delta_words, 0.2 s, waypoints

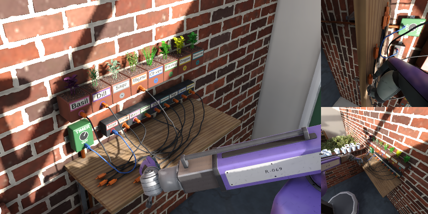R -4 859 908, 55 57 61, -76 4 65, 7, tips 15 29 122, 15 66 123, 6 36 87, -9 31 78, -18 33 70. Base. Camera 878, 0 53 85, 100 0 0

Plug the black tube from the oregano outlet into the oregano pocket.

R down 7 tipaway 0 open 1t500500500i500500500m500500500r500499499l500500501 B500500500
